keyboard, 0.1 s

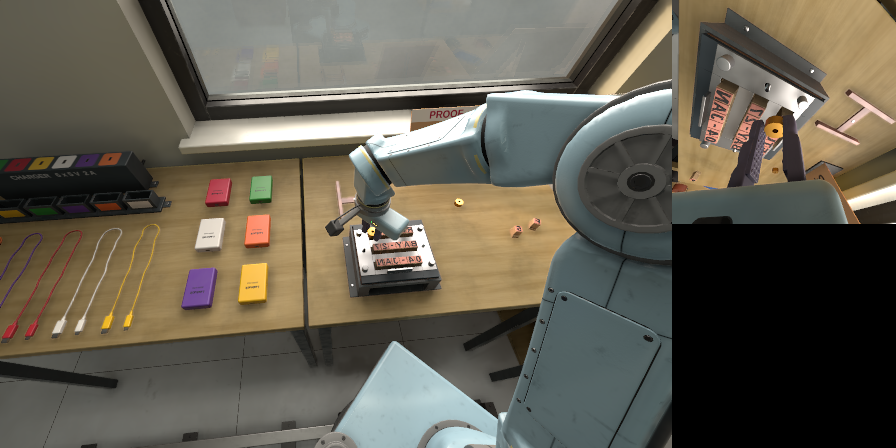R 72 509 340, 1 100 0, -75 1 67, 20. Base. Camera 628, 0 82 57, 100 0 0

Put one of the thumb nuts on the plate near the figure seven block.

> a4 f3 s5 x9
